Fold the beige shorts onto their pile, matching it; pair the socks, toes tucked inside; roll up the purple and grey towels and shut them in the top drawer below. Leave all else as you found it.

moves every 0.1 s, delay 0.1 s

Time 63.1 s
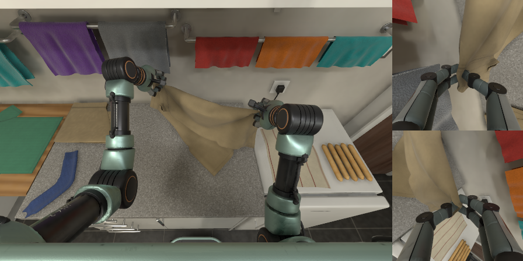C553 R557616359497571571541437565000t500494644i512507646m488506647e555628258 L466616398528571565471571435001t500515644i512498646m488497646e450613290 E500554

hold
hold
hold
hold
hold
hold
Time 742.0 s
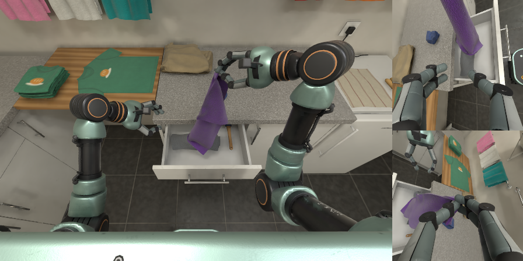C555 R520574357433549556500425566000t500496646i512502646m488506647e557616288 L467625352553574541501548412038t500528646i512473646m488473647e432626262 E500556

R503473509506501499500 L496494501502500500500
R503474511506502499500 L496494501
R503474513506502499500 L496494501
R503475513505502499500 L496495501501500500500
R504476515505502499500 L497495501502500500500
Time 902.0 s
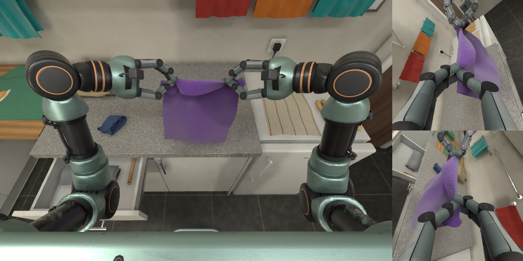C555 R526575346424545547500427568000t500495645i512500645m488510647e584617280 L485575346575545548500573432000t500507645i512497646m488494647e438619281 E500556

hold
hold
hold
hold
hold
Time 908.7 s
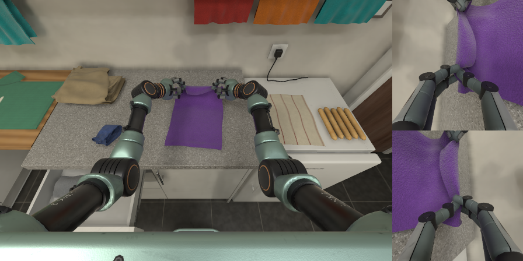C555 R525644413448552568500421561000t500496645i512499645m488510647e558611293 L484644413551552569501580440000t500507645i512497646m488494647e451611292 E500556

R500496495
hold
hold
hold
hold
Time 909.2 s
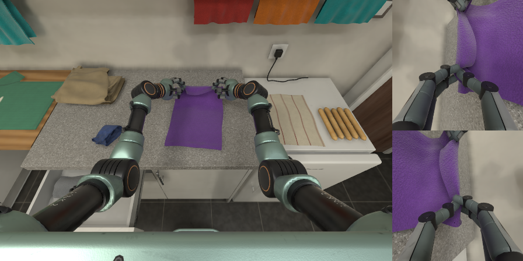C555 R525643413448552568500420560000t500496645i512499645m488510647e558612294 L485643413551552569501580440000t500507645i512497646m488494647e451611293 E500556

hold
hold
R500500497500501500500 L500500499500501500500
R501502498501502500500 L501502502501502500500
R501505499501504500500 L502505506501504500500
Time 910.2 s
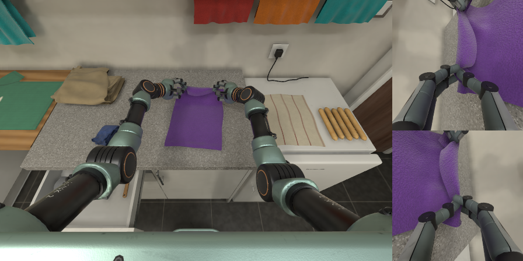C555 R526648413454551573505419559000t500496645i512499645m488511647e556614290 L486648417557550565495581441000t500507645i512497646m488494647e449603301 E500556

R501509501 L501508504500501500500
R502509503 L500509504
R501508504 L501508503
R500508504 L500507500e499459526
R500506503 L499506498500499501500e500469518
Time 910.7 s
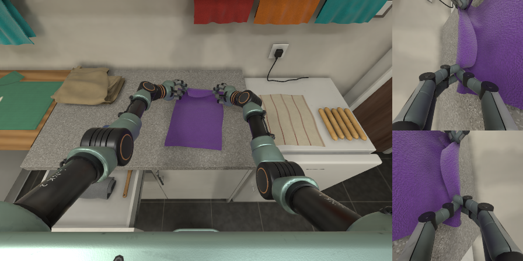C555 R526654415455550574506419559000t500496645i512499645m488511647e557611293 L486654420558550564495581442000t500507645i512497646m488494647e448590311 E500556

R500504501 L498503497500498502500t500484492i500510495m500514494e501494504
R500502499 L500503495t500485492m500513494
L500498496500499501500
hold
hold
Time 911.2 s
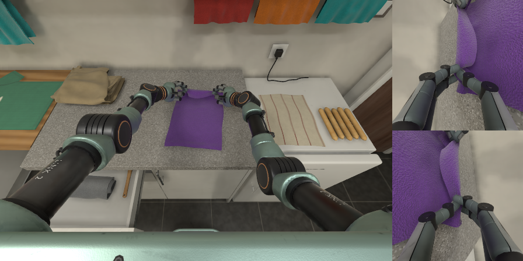C555 R526656416455550574506419559000t500496645i512499645m488511647e557610294 L486656421556551565495581442000t500507645i512497646m488494647e449588312 E500556

hold
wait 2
L501497496501500500500
hold
L501497495
hold
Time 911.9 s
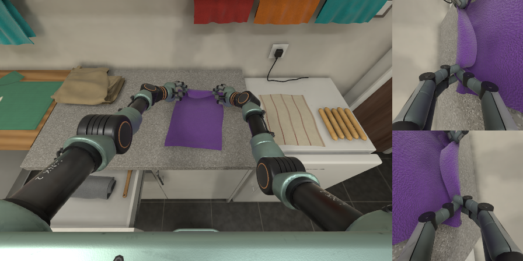C555 R526656416455550574506419559000t500496645i512499645m488511647e557610294 L486656421556551566494581442000t500507645i512497646m488494647e449589311 E500556

L500497496
hold
hold
R500498498503501499500 L500497497503501499500e499510495
R500497497506501499500 L499496496505501499500e499522488
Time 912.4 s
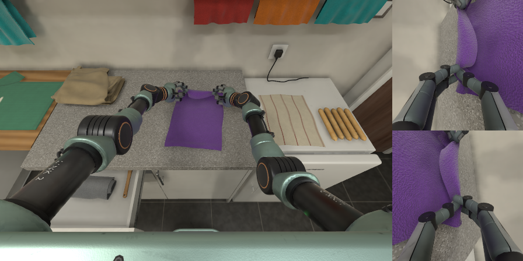C555 R526656416456550575506418557000t500496645i512499645m488511647e557611294 L487656421556550566495582443000t500507645i512497646m488494647e449590310 E500556

R499498496509500499500 L499497493508501499500e499526483
R499496496511499499500 L499494493511500498500
R499497494511500499500 L499496493512500498500
R500498494512500499500 L499497493512501498500
R500499495512500499500 L500498493512501498500
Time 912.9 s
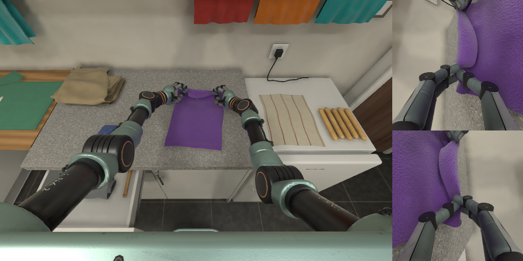C555 R526654415456536582504409542000t500496645i512499645m488511648e556615289 L486654419558536573496591459000t500507645i512497646m488494647e448600303 E500556

R500500495512500499500 L500499493512501499500
R499500493512500499500 L500499493512500499500
R499500492512500498500 L499499492512500499500
R500499492512500498500 L499499491511499499500
R500499492510500499500 L499498491509499500500
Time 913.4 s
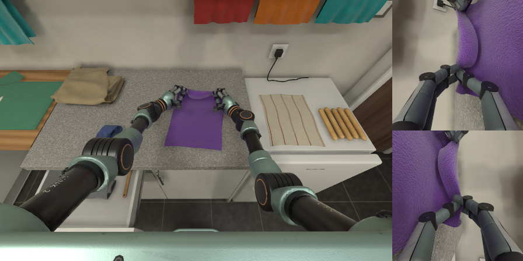C555 R526655413457519588502402522000t500497645i512499645m488511648e556617285 L486655417559519579498598478000t500507645i512497646m488494647e448601303 E500556

R500501492503500500500 L500500490502500500500
R499500492495500501500 L499500490495501500500
R499501491490500501500 L499501490491501500500
R499503491490500501500 L499503490490500500500
R500503493492500501500 L499503493492500501500
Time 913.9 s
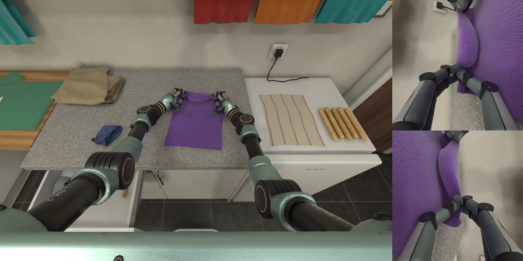C555 R526657409457525587503404529000t500496645i512499645m488511648e556619282 L486657413559525577497596471000t500507645i512497646m488494647e448609295 E500556

R500502495494500501500 L499502495495500501500
R500501498497500500500
R500499499 L500499497499500500500
L500498498
L500498498
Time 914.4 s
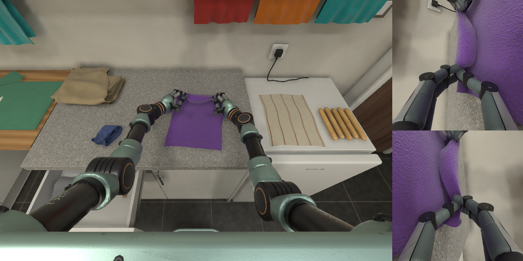C555 R526658408457529585503406534000t500496645i512499645m488511648e556620281 L485658412559529575497594466000t500507645i512497646m488494647e448611293 E500556

R500499498
R500500497499500500500 L500499497499500500500
R500500495497500500500 L500500495497500500500
R499500494496500500500 L500500493496500500500
R499500493495500501500 L500500492495500501500
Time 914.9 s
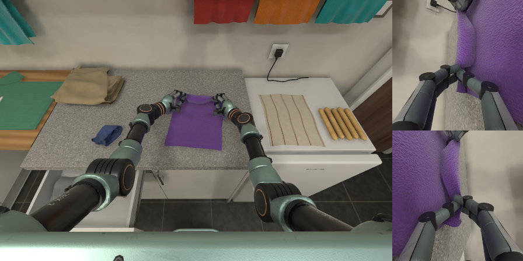C555 R525658407457532584503407537000t500496645i512499645m488511648e555620280 L485658410559532574497593463000t500507645i512497646m488494647e448612292 E500556

R499501492494500501500 L500501491494500501500
R499501492493500501500 L499501491493500501500
R499501492493500501500 L499501492493500501500
R499500492493500501500 L499500493493500501500
R499500493494500500500 L500500493494500500500
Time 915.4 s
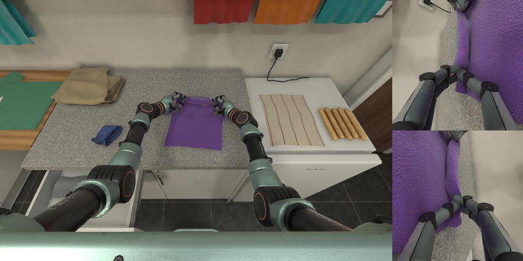C555 R525660403456541580505412548000t500496645i512499645m488511648e555621278 L485660407558542570495588452000t500507645i512497646m488494647e448614289 E500556

R500499495496500500500 L500499494496500500500
R500499497
hold
hold
hold
hold
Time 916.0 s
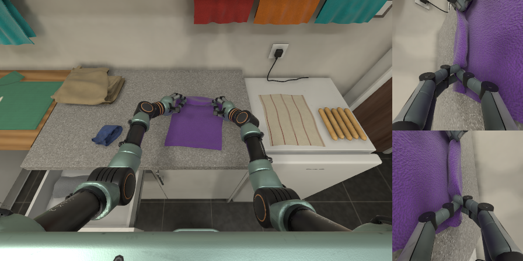C555 R525660402456544578505414551000t500496645i512499645m488511648e555622277 L485660406558544568495586449000t500507645i512497646m488494647e448615288 E500556

hold
L499499500
hold
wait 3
R500499497498500500500 L500499497499500500500
R500499496497500501500 L500500496497500500500
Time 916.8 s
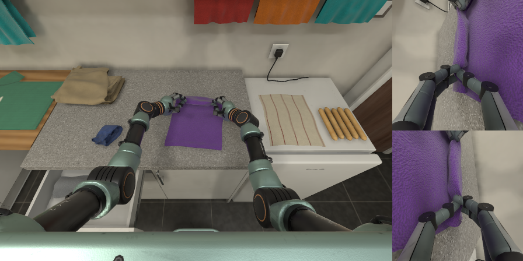C555 R525660402456544578505414551000t500496645i512499645m488511648e555622277 L485660406558544568495586449000t500507645i512497646m488494647e448614289 E500556

R499500495495500501500 L500500494495500501500
R499500494494500501500 L500500493493500501500
R499500493493500501500 L500500493493500501500
R500501493493500500500 L500500494493500501500i500509496
R500501493493500500500 L500501493493500501500
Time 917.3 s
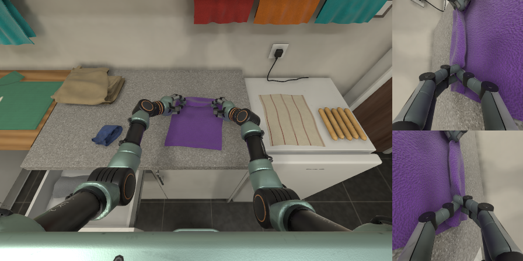C555 R525661399455552573506420560000t500496645i512499645m488511648e555622277 L485661404558552563494580440000t500507645i512497646m488494647e448615288 E500556

R499501494493500501500 L499500493493500500500
R499501495494500501500 L499500495494500500500
R500500497496500500500 L499500497496500501500
R500499498498500500500
hold
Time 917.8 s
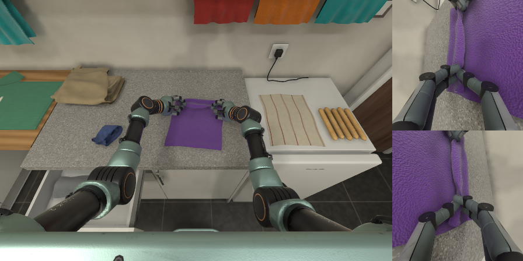C555 R525662397455558568507427568000t500496645i512499645m488511648e555621278 L484662401557558558493573432000t500507645i512497646m488494647e448614289 E500556

hold
R500498501 L500499500
R501498503 L501499503
R501499506 L501499506
R501500507 L501498507
R501499508 L501498508
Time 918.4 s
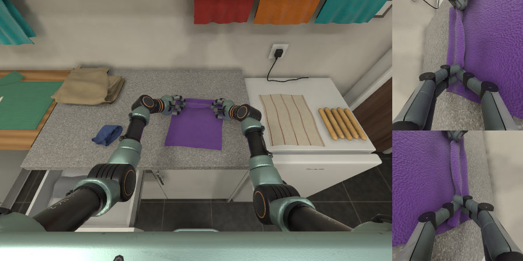C555 R525662399455558568507427568000t500496645i512499645m488511648e555620281 L485662403557558558493573432000t500507645i512497646m488494647e448612292 E500556

R501498508 L501499507
R501499508501500500500 L501498508501500500500
R502498508 L501498507
R501499505501500500500 L500498506501500500500
R501498503 L500499503501500500500
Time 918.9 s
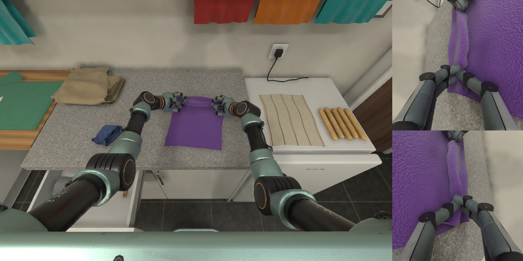C555 R525662404455558568507426567000t500496645i512499645m488511648e556617285 L485662408557558558493574433000t500507645i512497646m488494647e448607297 E500556

R500498501 L500499501
hold
hold
R500499499
B501500500
B509500500
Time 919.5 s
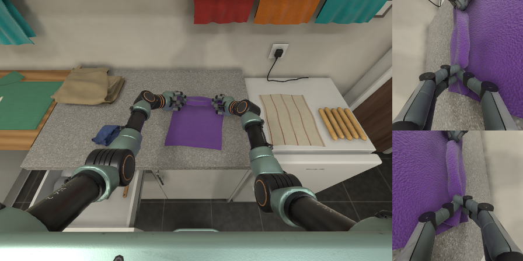C555 R525662405455557568507426567000t500496645i512499645m488511648e556617286 L485662409557557558493574433000t500507645i512497646m488494647e448607298 E500556

B521499500
B532498499
B535498499
B529499500
L500499498 B514500500
